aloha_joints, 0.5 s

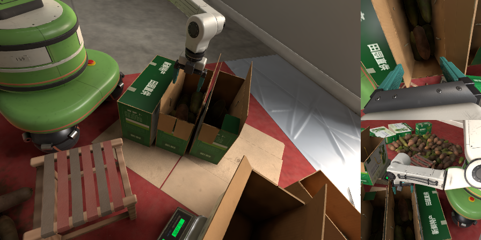R joints 81 -52 -59 111 -43 -81 61, 586 99 376, 0 0 -100, 100 2 0, 94. Torso joints 122. Camera 677 -476 823, -9 64 -76, 93 32 17
[1.422, -0.902, -1.024, 1.934, -0.746, -1.410, 1.070, 1.00, 0.122]

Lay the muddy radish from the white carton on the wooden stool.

[1.428, -0.776, -0.998, 1.637, -0.674, -1.236, 1.113, 1.00, 0.122]
